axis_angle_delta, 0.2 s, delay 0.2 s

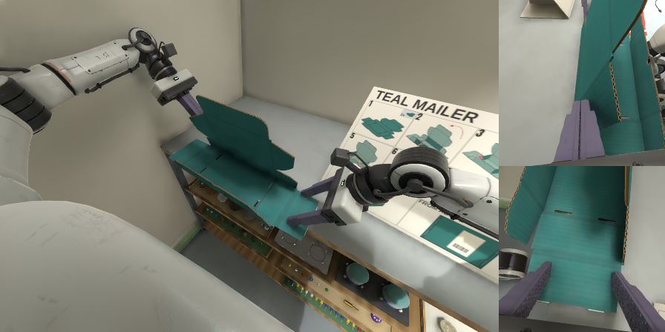R 418 30 819, 4 51 -86, 100 -7 0, 90. L 484 376 932, 5 -64 -77, -100 -7 0, 0. Base. Head 28 46. Camera 139 38 1225, 61 33 -72, 48 -88 0

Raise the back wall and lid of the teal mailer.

right position: -0.1 0.0 -1.3; rotation: -0.85 0.12 -0.51 1.1; gripper: 9.0
left position: 11.8 0.4 -0.2; rotation: 0.12 0.04 0.99 24.4; gripper: 0.5
base: 0.0 0.0 0.0
